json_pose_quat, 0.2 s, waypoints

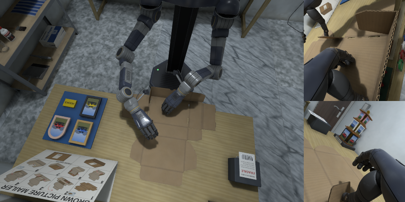R 744 -77 883, 36 40 -84, 57 62 54, 68, tips 15 5 124, 21 88 125, 4 88 125, -12 89 122, -28 91 109. L 553 -2 816, 2 -1 -100, -73 68 -2, 88, tips 15 5 124, 21 -98 125, 4 -98 125, -12 -99 122, -28 -99 105. Base. Camera 898 -29 1668, -38 -9 -92, -19 98 -2
{"right": {"position": [0.744, -0.077, 0.883], "rotation": [0.101, 0.346, 0.895, 0.262], "gripper": 0.068, "thumb": [0.015, 0.005, 0.124], "index": [0.021, 0.088, 0.125], "middle": [0.004, 0.088, 0.125], "ring": [-0.012, 0.089, 0.122], "little": [-0.028, 0.091, 0.109]}, "left": {"position": [0.553, -0.002, 0.816], "rotation": [0.006, -0.398, 0.918, -0.006], "gripper": 0.088, "thumb": [0.015, 0.005, 0.124], "index": [0.021, -0.098, 0.125], "middle": [0.004, -0.098, 0.125], "ring": [-0.012, -0.099, 0.122], "little": [-0.028, -0.099, 0.105]}, "base": [0.000, 0.000, 0.000]}

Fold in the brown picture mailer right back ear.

{"right": {"position": [0.745, -0.040, 0.839], "rotation": [0.092, 0.348, 0.902, 0.239], "thumb": [0.016, 0.006, 0.124], "middle": [0.004, 0.087, 0.125], "little": [-0.028, 0.090, 0.109]}, "left": {"position": [0.551, -0.002, 0.809], "rotation": [0.002, -0.395, 0.919, -0.003], "gripper": 0.086, "thumb": [0.015, 0.003, 0.125], "middle": [0.003, -0.099, 0.126], "ring": [-0.012, -0.100, 0.122], "little": [-0.028, -0.100, 0.105]}}
